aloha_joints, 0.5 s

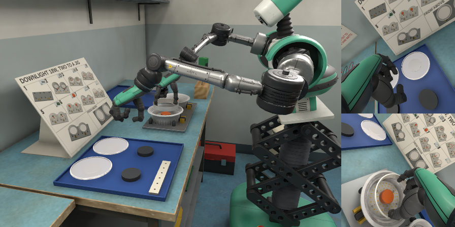R joints 118 5 -106 86 73 -54 60, 550 153 872, 1 -1 -100, 86 52 0, 48, tips 10 5 125, 19 93 126, 6 44 74, -10 40 66, -21 39 59. L joints 82 78 -60 91 72 -65 24, 591 469 904, -1 0 -100, -98 -18 1, 14, tips 17 -26 106, 18 -68 108, 6 -44 74, -10 -40 66, -21 -39 59. Torso joints 159. Base. Camera 279 1169 1229, 22 -91 -36, -97 -24 0
[1.436, 1.360, -1.044, 1.587, 1.255, -1.139, 0.412, 0.15, 0.017, -0.026, 0.106, 0.018, -0.068, 0.108, 0.006, -0.044, 0.074, -0.010, -0.040, 0.066, -0.021, -0.039, 0.059, 2.067, 0.086, -1.853, 1.493, 1.277, -0.946, 1.040, 0.50, 0.010, 0.005, 0.125, 0.019, 0.093, 0.126, 0.006, 0.044, 0.074, -0.010, 0.040, 0.066, -0.021, 0.039, 0.059, 0.159, 0.000, 0.000, 0.000]

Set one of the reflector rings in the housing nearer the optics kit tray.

[1.434, 1.359, -1.045, 1.586, 1.254, -1.138, 0.412, 0.15, 0.017, -0.026, 0.106, 0.017, -0.068, 0.108, 0.006, -0.043, 0.074, -0.010, -0.040, 0.065, -0.021, -0.039, 0.059, 2.037, 0.066, -1.884, 1.467, 1.257, -0.916, 1.066, 0.67, 0.009, -0.006, 0.123, 0.020, 0.104, 0.123, 0.006, 0.044, 0.075, -0.009, 0.040, 0.066, -0.021, 0.039, 0.059, 0.159, 0.000, 0.000, 0.000]
